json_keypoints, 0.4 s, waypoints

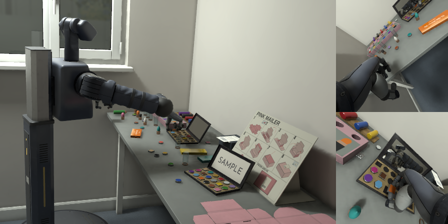R 620 -111 31, 3 -1 -100, 94 -33 3, 11, tips 18 27 107, 18 63 108, 6 43 71, -10 41 63, -21 39 57. L 383 323 80, 4 2 -100, -94 34 -3, 22, tips 16 -21 106, 17 -72 108, 6 -43 74, -9 -40 66, -21 -39 59. Base. Camera -599 -1757 659, 56 79 -24, 82 -56 6
{"right": {"points": [616.6, -110.1, 150.6, 605.3, -106.2, 30.2, 634.4, -116.4, 31.1], "thumb": [17.6, 27.2, 106.7], "index": [17.7, 62.7, 108.3], "middle": [6.3, 43.2, 70.9], "ring": [-9.9, 41.0, 62.9], "little": [-21.4, 39.4, 56.7]}, "left": {"points": [377.6, 319.9, 199.6, 363.3, 329.9, 79.1, 402.4, 315.7, 80.5], "thumb": [16.4, -21.1, 106.3], "index": [16.7, -72.1, 107.7], "middle": [6.2, -43.3, 74.2], "ring": [-9.5, -40.1, 65.5], "little": [-21.0, -39.4, 59.1]}, "base": [0.0, 0.0, 0.000]}

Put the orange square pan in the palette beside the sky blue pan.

{"right": {"points": [620.6, -110.1, 136.6, 610.6, -107.0, 16.1, 638.0, -116.9, 17.1], "thumb": [17.9, 27.2, 106.5], "index": [17.9, 60.3, 107.4], "middle": [6.3, 43.2, 71.3], "ring": [-10.0, 41.1, 63.3], "little": [-20.9, 39.4, 57.0]}, "left": {"points": [377.9, 320.3, 200.3, 363.7, 330.2, 79.7, 402.9, 316.1, 81.1], "thumb": [16.3, -21.0, 106.3], "index": [16.6, -71.2, 107.6], "middle": [6.2, -43.3, 74.3], "ring": [-9.5, -40.0, 65.5], "little": [-21.3, -39.5, 57.8]}}
